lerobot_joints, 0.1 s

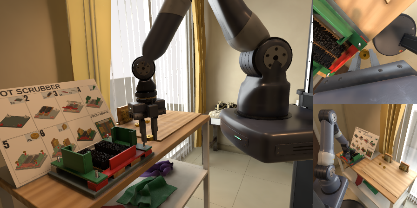R joints 3 41 108 0 32 -120, 423 -16 81, 0 0 -100, -89 -45 0, 27. Torso joints 536. Base. Camera 417 587 314, -4 -98 -20, -100 5 -6
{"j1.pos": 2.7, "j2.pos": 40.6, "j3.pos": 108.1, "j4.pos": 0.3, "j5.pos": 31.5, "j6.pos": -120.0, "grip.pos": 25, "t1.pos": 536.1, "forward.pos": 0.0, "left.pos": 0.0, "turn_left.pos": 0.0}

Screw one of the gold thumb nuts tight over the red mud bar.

{"j1.pos": 3.6, "j2.pos": 41.5, "j3.pos": 106.6, "j4.pos": 0.3, "j5.pos": 32.1, "j6.pos": -120.8, "grip.pos": 0, "t1.pos": 536.1, "forward.pos": 0.0, "left.pos": 0.1, "turn_left.pos": 0.0}
